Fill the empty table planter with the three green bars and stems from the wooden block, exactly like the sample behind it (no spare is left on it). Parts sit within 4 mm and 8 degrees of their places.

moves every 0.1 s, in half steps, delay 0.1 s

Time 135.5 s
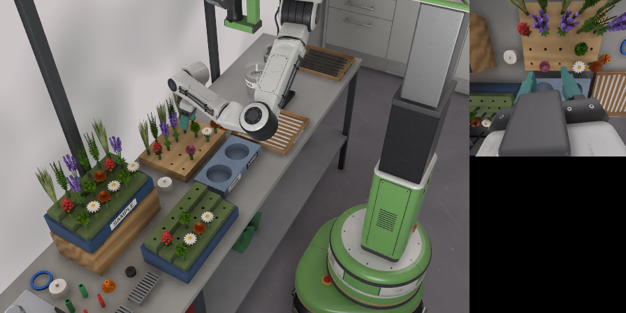C545 R437810611477597509537500593051e500751539

R509496604498520498500
R507498582500516498500
R506500560500512500500
R503498530
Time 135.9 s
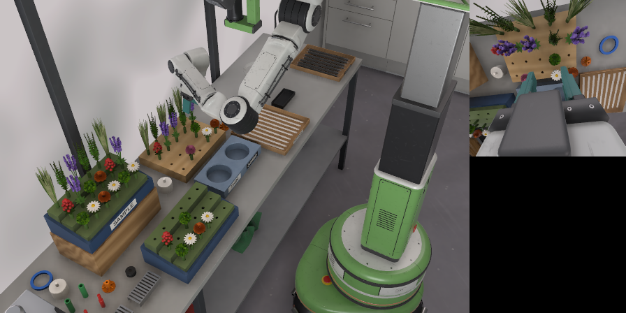C545 R439809630480597511548500588051e487754550

R501498510500502500500
hold
hold
hold
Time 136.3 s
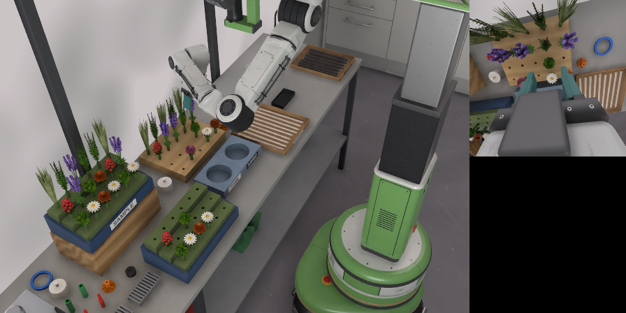C545 R440809635481597512551500586051e484755553

R500522500
R500546500e510514503
R500566502e515520506
R500574500e517524510
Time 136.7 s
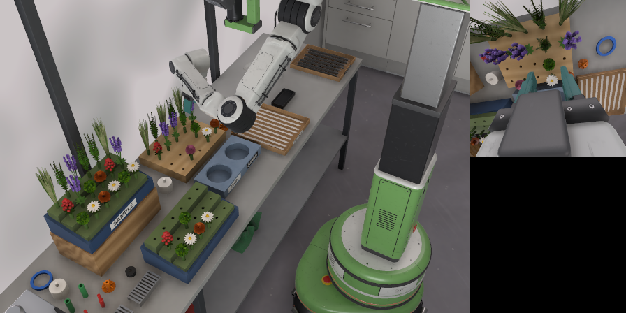C545 R440816635481597512551500586051e485757553

R502580500e519528512
R502578500e517528512
R500572500e513524513
R500562500500500500497
